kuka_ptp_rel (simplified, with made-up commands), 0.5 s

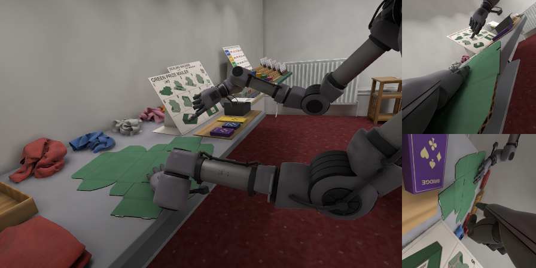R joints 31 19 83 59 -57 -122, 722 -315 893, 93 -9 -36, 5 99 -10, 0, tips 31 82 89, 30 145 95, 5 40 64, -11 38 58, -27 36 55. L joints 30 -5 66 48 -58 -63, 654 70 728, 27 -34 -90, -56 71 -43, 30, tips 56 -104 74, 30 -143 97, 5 -154 102, -20 -144 97, -44 -120 89. Torso joints 366. Base. Camera 318 580 1150, 36 -86 -36, -93 -35 -11

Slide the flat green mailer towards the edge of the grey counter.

R: PTP_REL {A1 -0.04, A2 0.03, A3 0.11, A4 -0.02, A5 -0.04, A6 0.08}
L: PTP_REL {A1 0.04, A2 0.10, A3 -1.24, A4 0.69, A5 0.76, A6 -1.10}
L: GRIP(29.1)
L: SET_thumb({thumb_x -1.0, thumb_y -0.3, thumb_z -0.3})
L: SET_index({index_x 0.4, index_y 1.0, index_z 0.5})
L: SET_middle({middle_x 0.0, middle_y 0.9, middle_z -0.3})
L: SET_ring({ring_x -0.5, ring_y 0.4, ring_z 1.2})
L: SET_little({little_x 0.3, little_y -0.9, little_z -2.4})
